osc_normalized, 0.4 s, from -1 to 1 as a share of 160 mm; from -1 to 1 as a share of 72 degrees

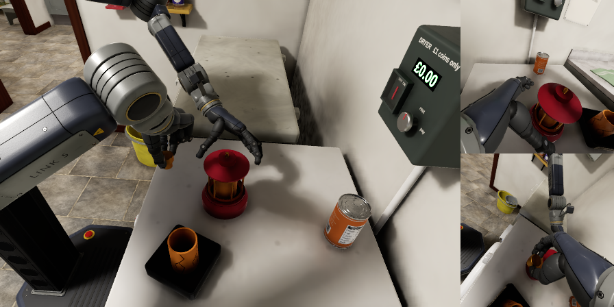R 437 -103 202, 0 0 -100, 7 100 0, 23, tips 15 29 124, 24 67 125, 6 67 124, -10 42 56, -22 41 51. L 558 6 103, -3 -76 -65, -100 4 -1, 96, tips 15 25 115, 21 -119 116, 4 -119 117, -12 -120 113, -28 -115 94. Base. Camera 565 -485 556, -1 75 -66, 100 5 5

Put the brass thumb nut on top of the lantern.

[0.433, 0.230, 0.052, 0.002, 0.000, 0.205, 0.84, 0.000, 0.000, 0.000, 0.000, 0.000, 0.000, 0.000, 0.000, 0.000, 0.000, 0.000, 0.000, 0.000, 0.000, 0.000, 0.010, -0.019, -0.099, -0.002, 0.005, 0.000, -1.00, 0.000, 0.000, 0.000, 0.000, 0.000, 0.000, 0.000, 0.000, 0.000, 0.000, 0.000, 0.000, 0.000, 0.000, 0.000, 0.000, 0.000, 0.000]
